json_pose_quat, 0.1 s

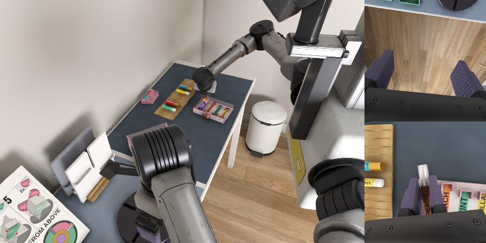R 382 -494 67, -8 -58 -81, -99 14 0, 15. L 402 299 364, 2 0 -100, -32 -95 -1, 94. Base. Camera 322 538 834, 13 -72 -68, -99 -16 -1
{"right": {"position": [0.382, -0.494, 0.067], "rotation": [0.233, 0.623, -0.718, 0.203], "gripper": 0.015}, "left": {"position": [0.402, 0.299, 0.364], "rotation": [0.001, -0.987, 0.160, -0.009], "gripper": 0.094}, "base": [0.000, 0.000, 0.000]}

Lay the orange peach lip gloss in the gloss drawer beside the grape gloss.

{"right": {"position": [0.366, -0.468, 0.064], "rotation": [0.248, 0.569, -0.762, 0.184], "gripper": 0.010}, "left": {"position": [0.401, 0.299, 0.364]}}
